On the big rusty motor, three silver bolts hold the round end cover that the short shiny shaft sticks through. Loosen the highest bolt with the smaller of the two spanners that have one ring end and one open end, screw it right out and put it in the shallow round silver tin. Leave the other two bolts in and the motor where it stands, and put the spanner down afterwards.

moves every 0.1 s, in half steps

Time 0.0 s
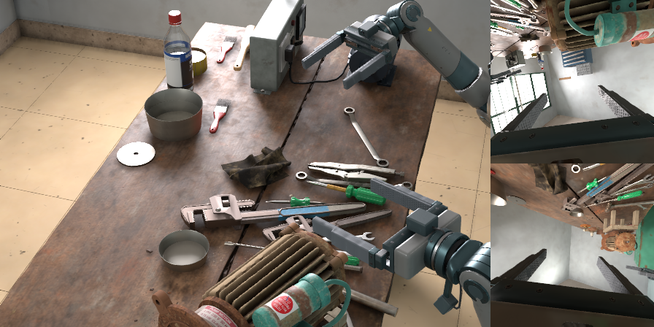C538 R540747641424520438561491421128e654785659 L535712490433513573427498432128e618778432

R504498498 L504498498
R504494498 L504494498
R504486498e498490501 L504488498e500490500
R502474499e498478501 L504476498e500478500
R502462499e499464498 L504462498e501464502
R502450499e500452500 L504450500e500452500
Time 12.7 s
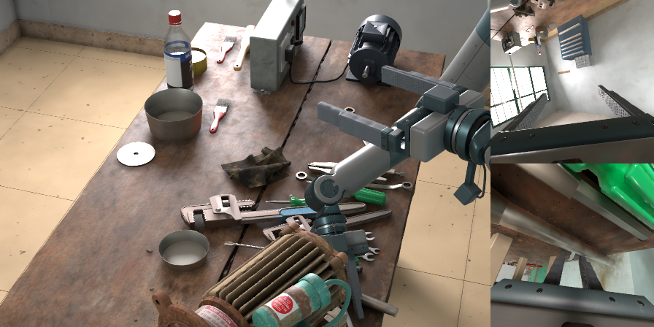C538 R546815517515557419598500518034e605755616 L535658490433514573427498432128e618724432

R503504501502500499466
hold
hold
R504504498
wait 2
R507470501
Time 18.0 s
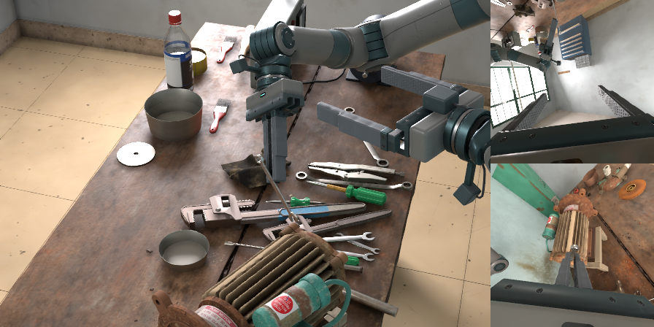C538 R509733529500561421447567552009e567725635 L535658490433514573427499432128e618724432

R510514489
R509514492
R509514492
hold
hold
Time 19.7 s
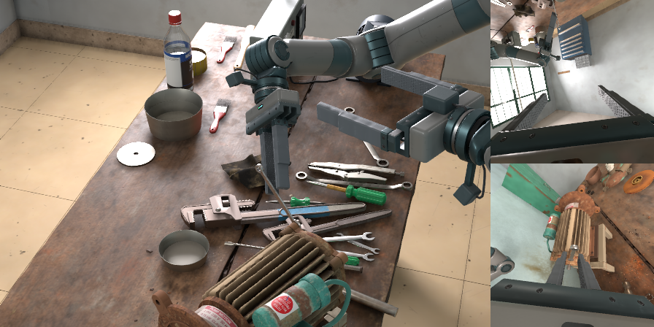C538 R509737528503555416452574547028e571729635 L534658490433514573427499432128e618724432

R496496495482528519500
R497494497480532520500
R495492498480532520500
R495492498478532520500
R493492499479532522500
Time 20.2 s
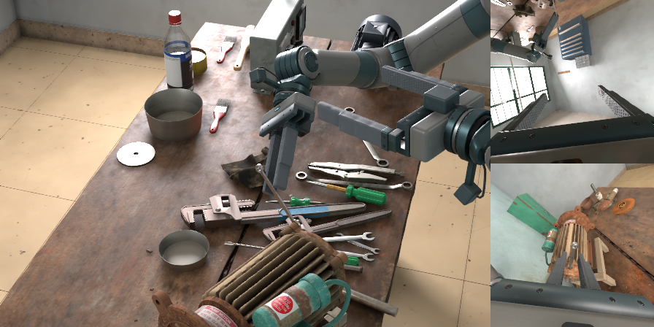C538 R508737528478542412452574547028e586738636 L535658490433514573427498432128e618724432

R495494498479532522500
R496492500480532520500
R496492502480530520500
R498494501487522515500
hold
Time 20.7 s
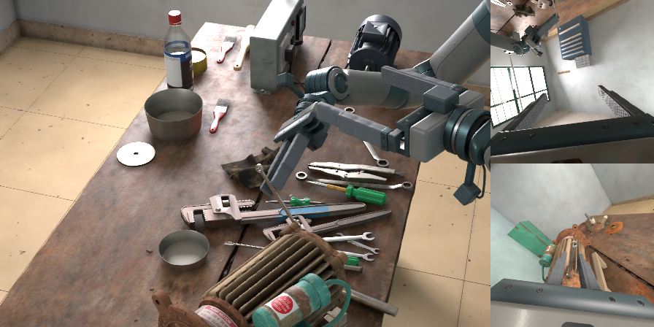C538 R506736528455525414452574547028e603749631 L535658490433514573427499432128e618724432

R502496499
R502498499498502501500
hold
R504498500500500500472
R504496500500500500500
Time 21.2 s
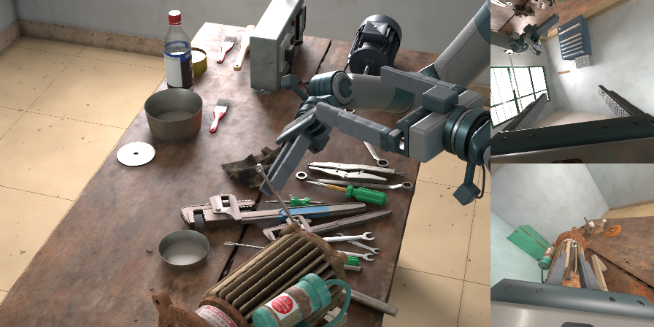C538 R506736528452523415452574547027e604750630 L534658490433514573427499432128e618724432

hold
R502498499
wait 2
R505494496507500506500
R508488494512500512500
R506478498513500514500
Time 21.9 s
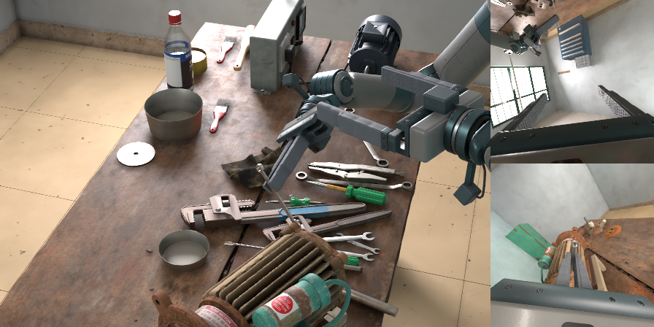C538 R506735527452524416450571549009e604750630 L535658490433514573427499432128e618724432

R503472503510500513500
R510468502513500516500
R519468498519502522500
R528470490526502530500
R535472485528502534500e506510480
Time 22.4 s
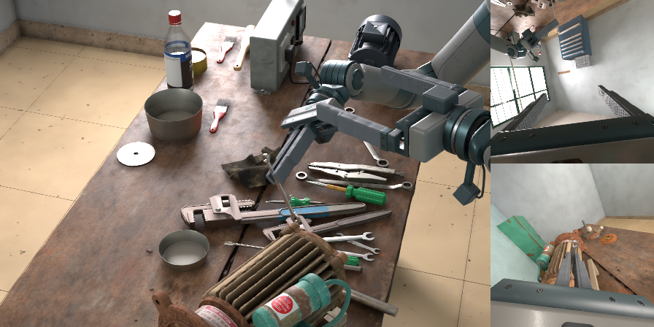C538 R509729527448527419441557557009e603749630 L534658490433514573427499432128e618724432

R536472482529502536500
R537476480529502537500
R536482478531502537500
R535488474531500537500
R534490472531500537500
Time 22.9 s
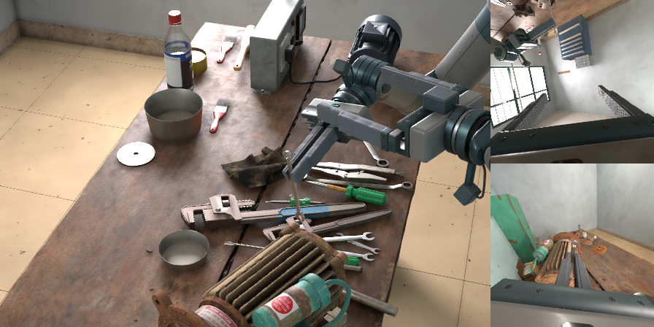C538 R515726524440529426432530567009e605752625 L535658490433514573427499432128e618724432

R536492471531500537500
R536492471529500537500
R536494471531500537500
R536500471531500537500
R534506472531500537500
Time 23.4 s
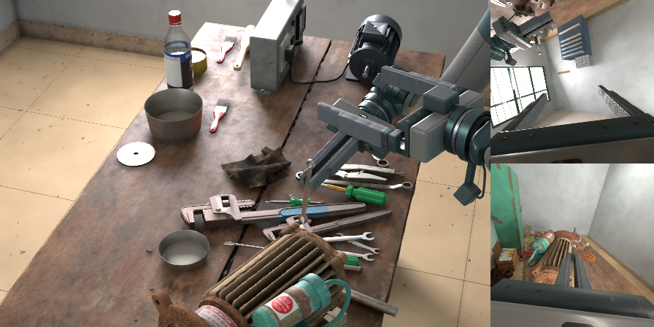C538 R522725517431528433429491570009e608755619 L535658490433514573427499432128e618724432

R534510472531500537500
R534510472533500536500
R534512472533498536500
R532512473532498534500
R530518474532498534500
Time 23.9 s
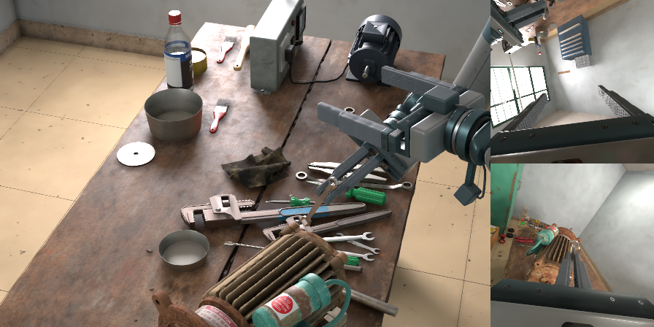C538 R529727512425524439435457563009e615758615 L535658490433513573427499432128e618724432

R527522477532498534500
R527526477533498536500
R526528480531498537500
R526528480531498537500
R526528480533500536500
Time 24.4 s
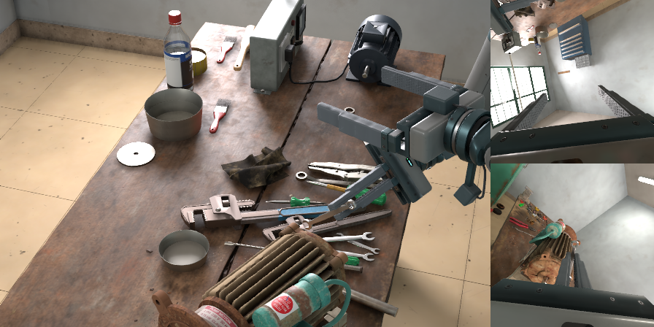C538 R534733507420517443450429549009e622759613 L535658490433513573427499432128e618724432

R522530481533500536500
R519534483532500534500
R515538485532498534500
R511538486534500533500
R511538486535500535500
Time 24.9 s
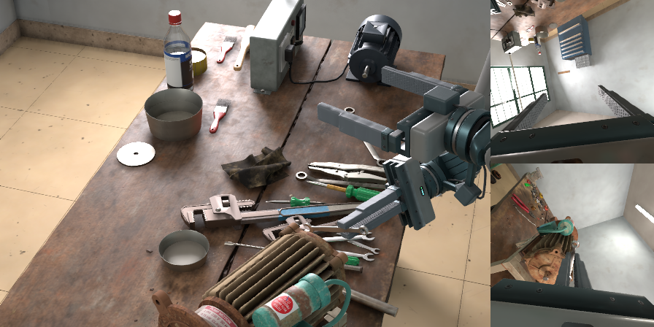C538 R537740503416510446471409529009e629760612 L535658490433513573427499432128e618724432

R514536487531500532500
R511526491523500523500
hold
hold
hold
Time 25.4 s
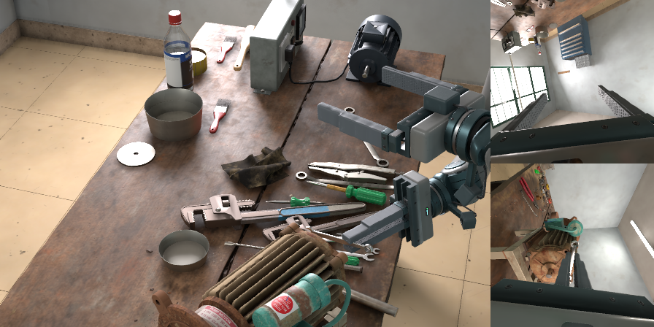C538 R539745501415505447485402515009e633761611 L535658490433513573427499432128e618724432

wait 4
R501498502
hold
hold
R496496506
R491494508
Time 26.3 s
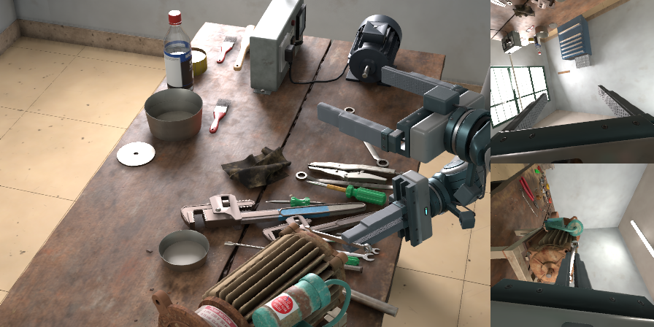C538 R538745502415505447485402515009e633760611 L535658490433513573427499432128e618724432

R486494513
R485496511
R489496509
R492496506
R494498502
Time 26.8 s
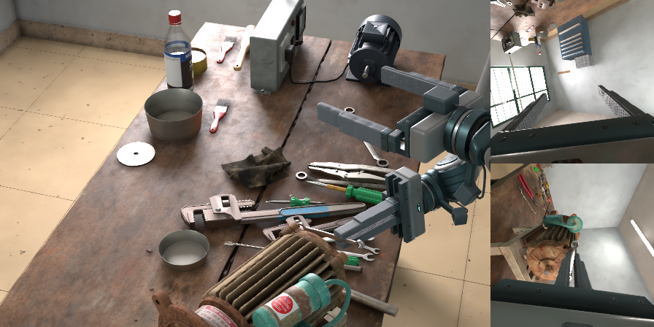C538 R535745504415506447485402515009e630760613 L535658490433513573427499432128e618724432

R496498500
hold
R499498498
hold
hold
R501498502
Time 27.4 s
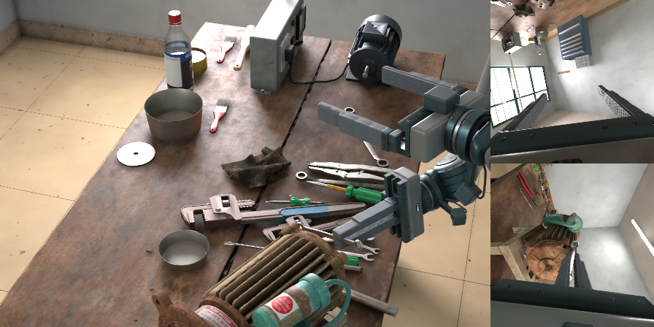C538 R535745504415506448485402515009e630760613 L535658490433513573427499432128e618724432

R502498504501498502500
R499498507
R495498509
hold
R500498504501500502500
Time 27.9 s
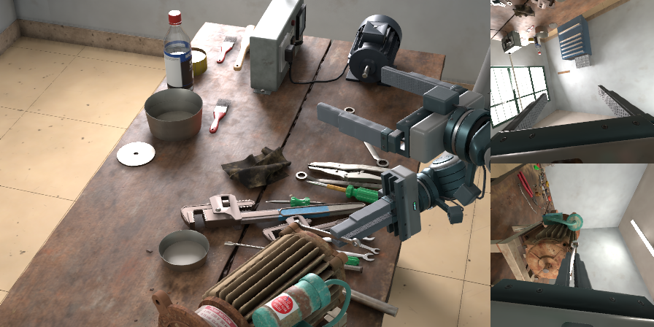C538 R534745505415505447485402514009e629760614 L535658490433513573427499432128e618724432

hold
hold
hold
R503502501505500507500
R503508501508500509500
R502510499513500514500
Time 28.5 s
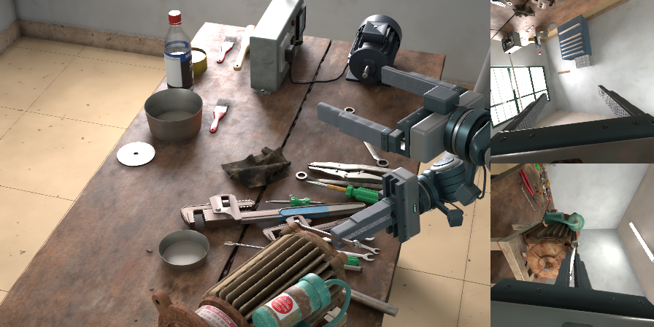C538 R534746505415504447488401511009e629760615 L535658490433513573427499432128e618724432

R502510499513500514500
R503508501
hold
R501502502503500503500
hold
hold
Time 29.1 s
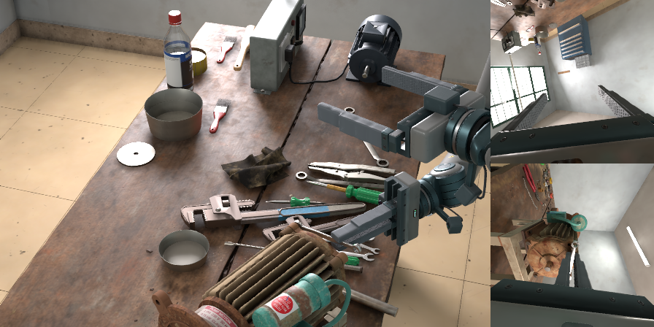C538 R534747505415502447493400507009e631760614 L535658490433513573427499432128e618724432

L497524508489500490483
R501500502 L491552515478498479466
L486572519469498470500
L485578522466498467460
L487578521466498467460e467452490
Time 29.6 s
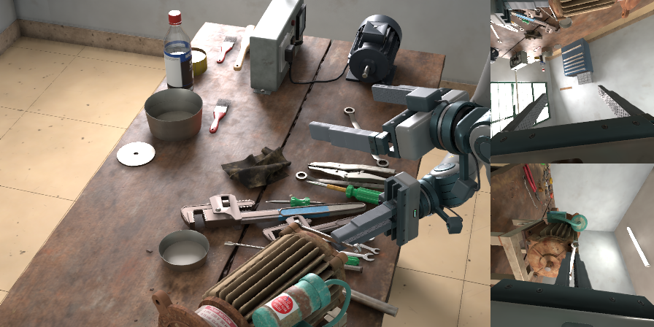C538 R534747505415502447493400506009e630760614 L532670493436536568427499432113e616719429

L489578520465498465460e463452496
L491578519465498465461e463454501
L495576518463498466460e462452503
L499576513464498468469
L503576512466498467486e468446497
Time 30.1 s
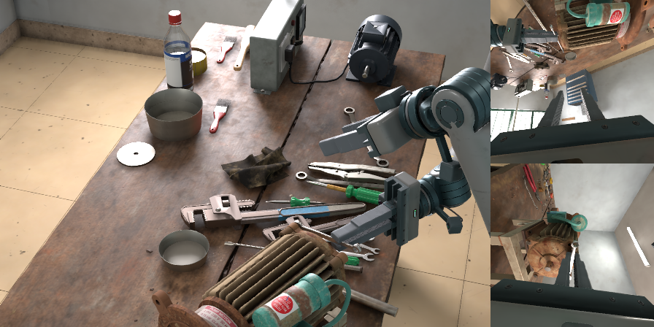C538 R534747505415502447493400506009e630760614 L530687497448566554428500431033e608709429

L509574511466498467500e473434479
L515574509465498465492e473416468
L519572505466498467500e474408465
L523572503466498467492e474406474
L527572501466498467500e473408483
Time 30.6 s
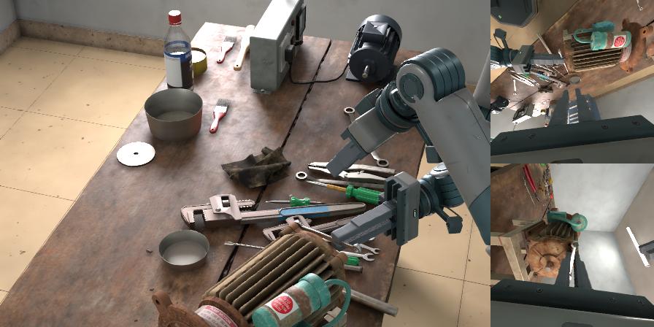C538 R534747505415502447493400507009e630760614 L532700499462584538429500430017e603695424

R502498499 L504500498500500500500
hold
R503498501500500500500
hold
hold
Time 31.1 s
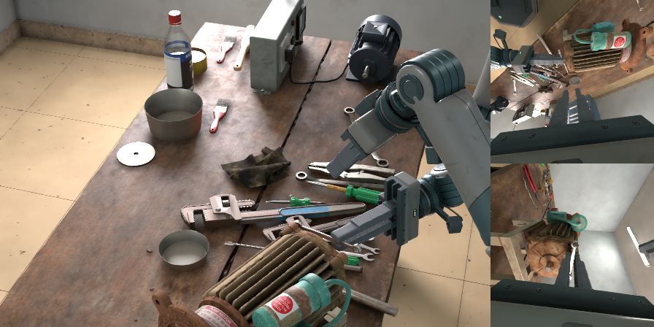C538 R534747505415502447493400507009e630760615 L532700498463584538429500430017e603695424

L488516507496500495483
L473534514492498492500
L460546519489498490500
L459550520486498489500
L463550516486498489500
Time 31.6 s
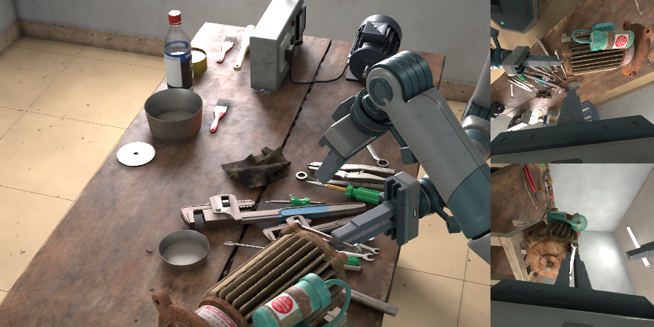C538 R534747505415502447493400507009e630760615 L525708501468589532429500429000e599694429

L471550515486498489500
L486548508486498489500
L501546506485498487500
L519546498482498484500e489486514
R502498499 L535546496481500482500e490476502
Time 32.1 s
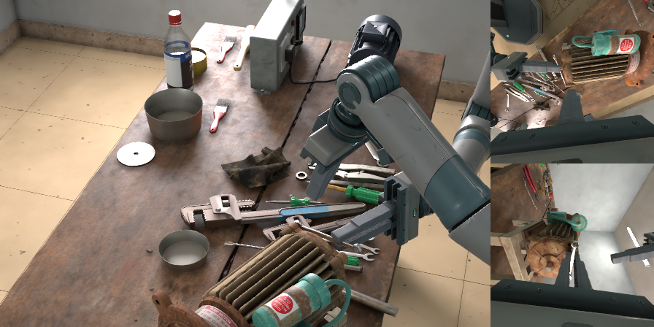C538 R534747505415502447493400507009e630760615 L524719503478595522430500428000e595692436

L550544489480500480500e493464488
L562544486480500478500e495462483
L567542484480500478500e495460483
L567542484480500478500e494464487
L565544483480500478500e494464492
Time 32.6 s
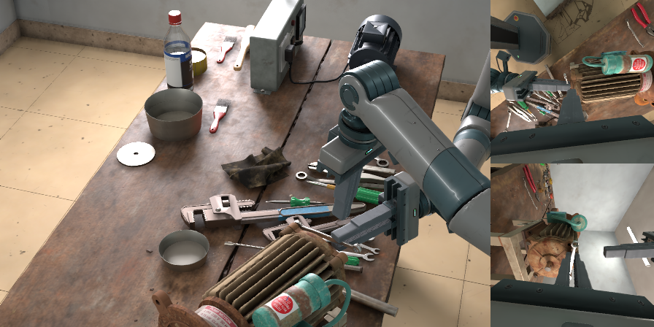C538 R534747505415502447493401507009e630760615 L536728500492599508430500428000e594684433

L559544485480500480500e495468493
L544548490e495470493
L528548494492500492500e499478492
L515546495e503496492
L507542497e505508496
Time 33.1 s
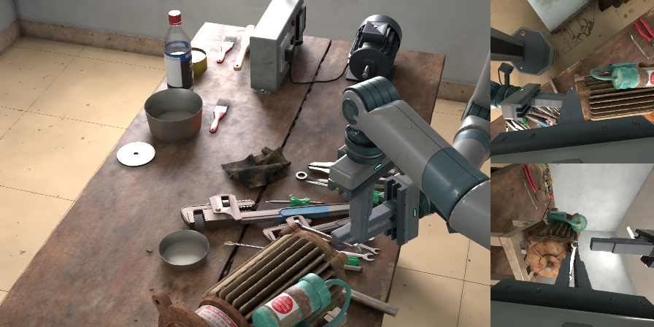C538 R534747505415502447493401507009e630760615 L543737499500600500430500428000e594679431

L504536498
L502526499
L503516501
hold
hold
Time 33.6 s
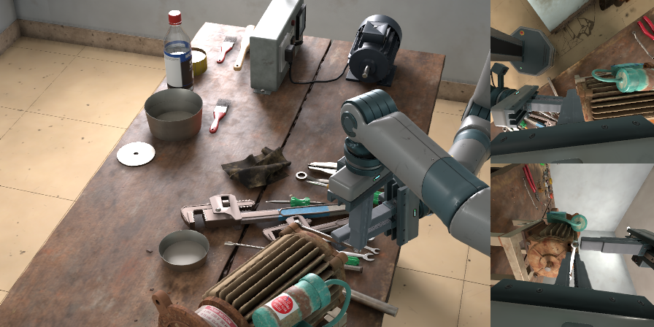C538 R534747505415502447493401507009e630760614 L543743499500600500430500428000e594681431

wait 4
L504496498
hold
hold
L504498500
hold
hold
R503502501 L504502498
R503506501502500504500 L504506498
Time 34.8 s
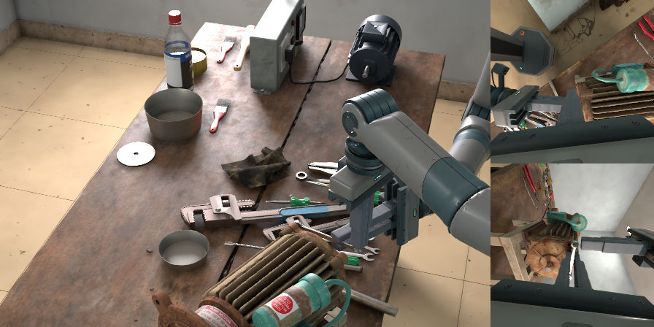C538 R534747505415502447493401507009e630760614 L543743498500600500430500428000e594681431

R502510499 L502510499
R502512499503500503500 L502510499
R502516499 L502510499
R503518501504500500500 L502512499
R503522501 L502516499
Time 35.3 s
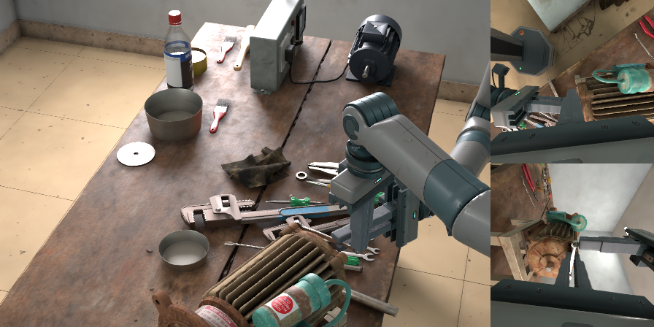C538 R534747505415500447495400507009e632760614 L544745498500600500430500429000e594682431

R503524501506500499500 L502518499
R503528501 L502522499
R503530501 L500526500
R502534499507500497500 L500528500
R502538499 L500532500
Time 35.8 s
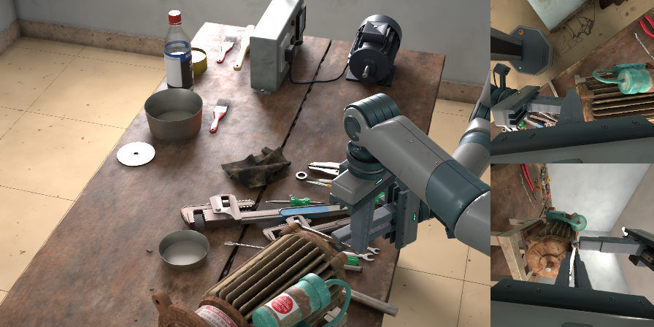C538 R534748505415498447498400508009e633760612 L544745498499600500430499429000e595683431

R503540501509500496500 L500536500
R503544501 L500538500
L500538500
L500538500
hold
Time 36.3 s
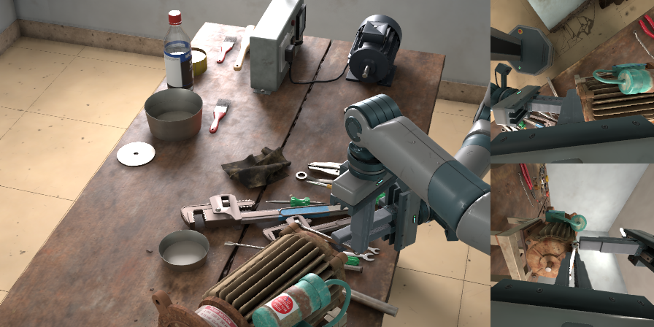C538 R534748505415496447500400508010e635760611 L544745498499600500430499428000e595683431

hold
R502544499512500493500 L500540500
R502546499514500496500 L500542500
R502548499516500497500 L500544500
R502548499516500497500 L500546500
hold
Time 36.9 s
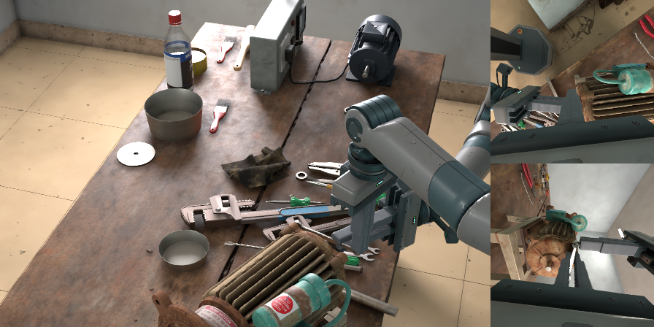C538 R534748505415495448503400506010e635761611 L544746498498600500430499428000e595683431

hold
hold
R502548499513500494500 L500544500
R502548499515500495500 L500546500
R502550499516500497500 L500548500
R502550499516500497500 L500550500
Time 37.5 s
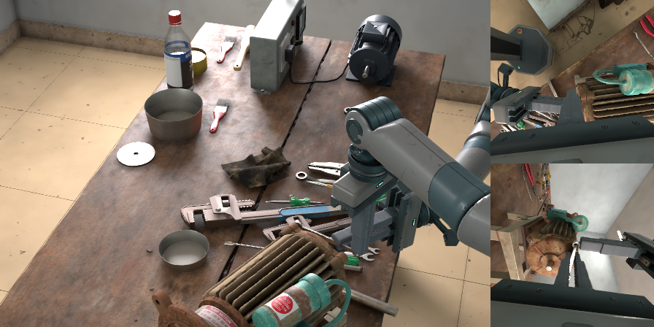C538 R534749505415494448506400503010e636761611 L544746498498600500430499428000e595684431

hold
hold
hold
hold
R502546499513500494500 L498546501
R502548499515500495500 L498548501
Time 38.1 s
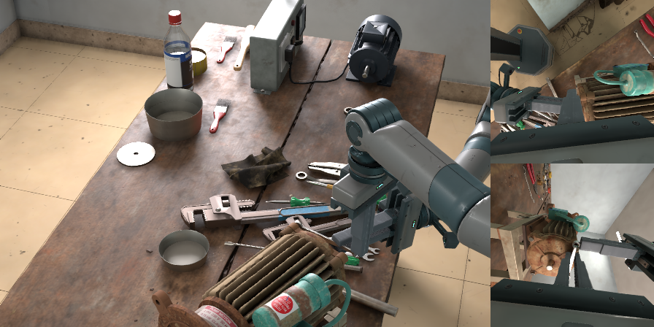C538 R534749505415493448508400501010e636761611 L544747498498600500430499428000e595684431

R502550499516500497500 L498550501
R502550499516500497500 L498550501
hold
hold
R502546499512498493500
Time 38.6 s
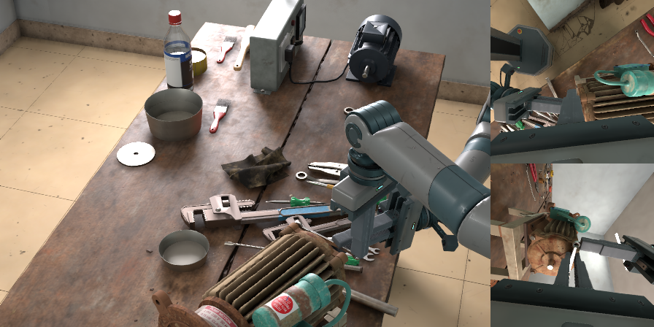C538 R534750505415492448510401498011e636761610 L544748498499600500430499428000e595685431

hold
L498544501
hold
R502546499 L498546501
R502548499514500496500 L498548501
R502550499516500497500 L498550501
R502550499516500497500 L498552501
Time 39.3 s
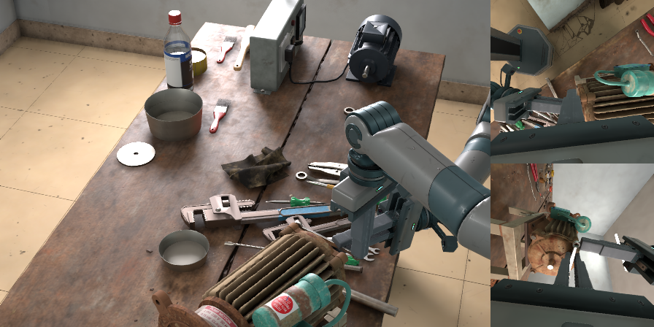C538 R534750505415492448512401497011e636761611 L544749498499600500430499428000e595685431

R502548499515498495500 L498550501
hold
hold
hold
hold
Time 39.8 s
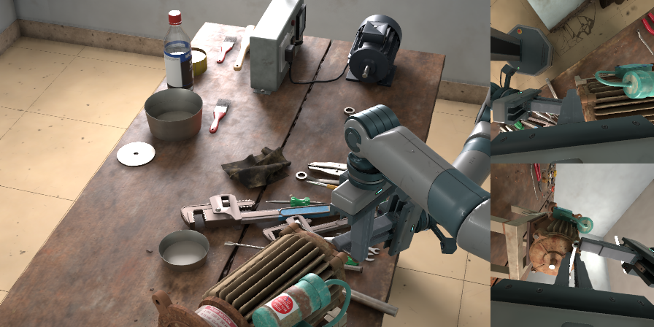C538 R534751505415492447512401494010e636761611 L544750498499600500430499429000e595686431

R502540499
hold
R502538499508500494500 L498534501
R502538499509500496500 L498534501
R502538499 L498534501
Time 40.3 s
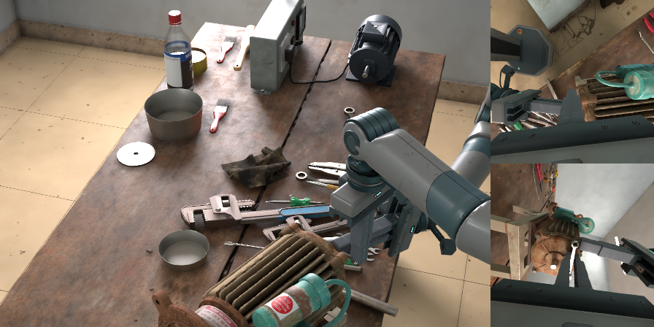C538 R534752505415493447513401493009e636761612 L544752498499600500430499429000e595687432

R502538499 L498534501
R502536499
R504534498
R504530498502500490500 L500522500
hold
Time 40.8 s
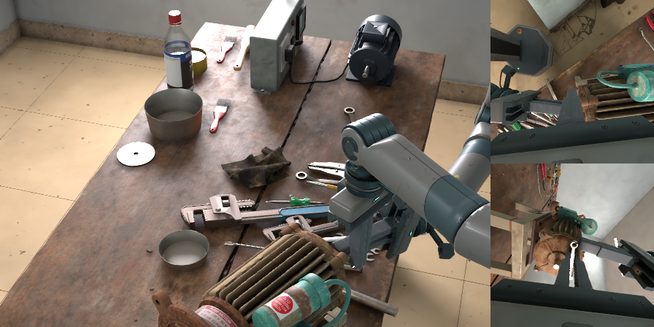C538 R534754505415492447515402490010e637761611 L544755498500600500430500429000e596688432

hold
hold
L502504499
L502480499
L500454500500502500500
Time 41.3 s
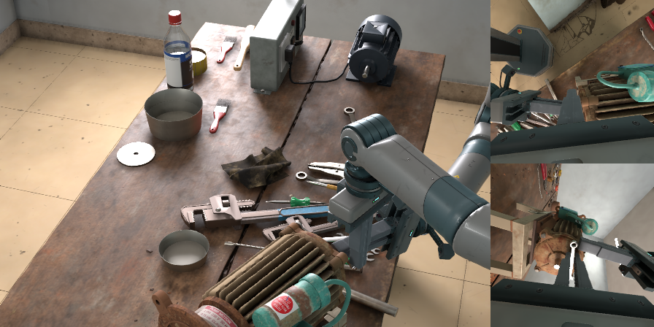C538 R534754505415493448515402490010e637761611 L544754498500600500430500429000e596688432

L493440499500510500500
L487442499500522500500
L480456500500534500500
L473466499500542500500
L469472498500546500500
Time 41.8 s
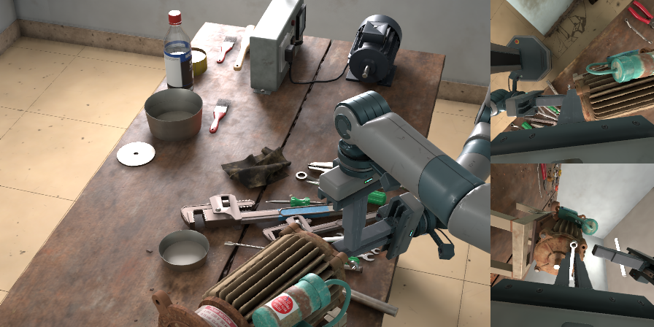C538 R534754505415493448515402490010e637760611 L540744498500600500419500441000e593680432

L467476499500548500500
L467476499500550500500
L469476498500550500500
L469476498500550500500
L468476497500548500500
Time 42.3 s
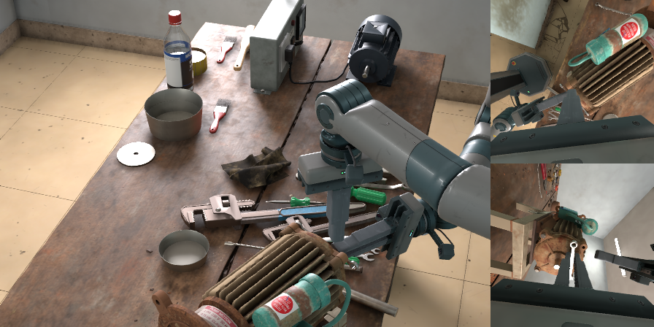C538 R534754505415493448515402490010e637760611 L533738498500600500404500473000e590674436

L469476498500548500500
L467474499501550502500
L467474499501550502500
L466476497500550500500
L468476497500548500500
